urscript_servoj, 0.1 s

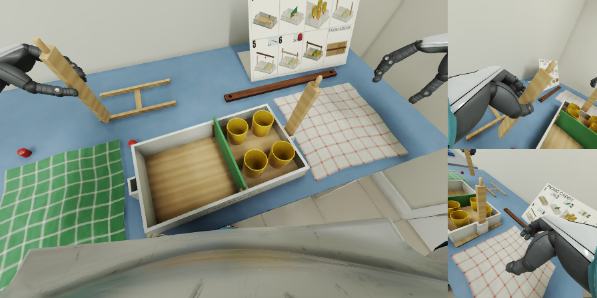R joints 110 89 -96 92 126 -72 -28, 430 -427 203, -19 29 -94, 82 57 0, 70, tips 15 4 124, 21 89 125, 4 90 125. L joints 126 90 -125 112 -25 35 168, 457 273 242, -7 -86 -50, -98 16 -14, 25, tips 15 -25 124, 22 -64 126, 4 -65 126. Torso joints 274. Base. Camera 146 -5 490, 47 -4 -88, -8 -100 0
servoj([1.9167, 1.5461, -1.6782, 1.6073, 2.1921, -1.2545, -0.4954]) # right
rq_move(69) # right
set_thumb([0.015, 0.004, 0.124]) # right
set_index([0.021, 0.089, 0.125]) # right
set_middle([0.004, 0.090, 0.125]) # right
servoj([2.1969, 1.5676, -2.1811, 1.9493, -0.4291, 0.6033, 2.9301]) # left
rq_move(189) # left
set_thumb([0.015, -0.025, 0.124]) # left
set_index([0.022, -0.064, 0.126]) # left
set_middle([0.004, -0.065, 0.126]) # left
set_torso([0.274])
set_base([0.000, 0.000, 0.0000])

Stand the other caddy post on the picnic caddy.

rq_move(68) # right
set_index([0.021, 0.090, 0.125]) # right
set_middle([0.004, 0.089, 0.125]) # right
servoj([2.1957, 1.5911, -2.1741, 1.9822, -0.4494, 0.5815, 2.9955]) # left
rq_move(228) # left
set_thumb([0.017, -0.041, 0.121]) # left
set_index([0.021, -0.053, 0.123]) # left
set_middle([0.004, -0.059, 0.124]) # left
set_base([0.000, 0.000, -0.0001])
